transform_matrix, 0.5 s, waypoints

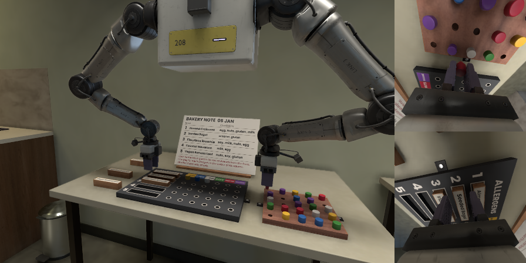R -83 -289 57, 0 0 -100, -100 -3 0, 39. L -81 213 69, 0 0 -100, 100 3 0, 20. Camera 698 223 372, -92 -34 -16, -35 94 2
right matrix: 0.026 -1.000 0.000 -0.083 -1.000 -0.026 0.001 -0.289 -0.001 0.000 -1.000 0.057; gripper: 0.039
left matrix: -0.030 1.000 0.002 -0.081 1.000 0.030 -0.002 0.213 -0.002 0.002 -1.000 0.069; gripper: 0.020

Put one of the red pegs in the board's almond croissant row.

right matrix: 0.027 -1.000 -0.002 -0.182 -1.000 -0.027 0.002 -0.396 -0.003 0.002 -1.000 0.058
left matrix: -0.031 1.000 0.001 -0.126 1.000 0.031 -0.002 0.085 -0.002 0.001 -1.000 0.067; gripper: 0.000
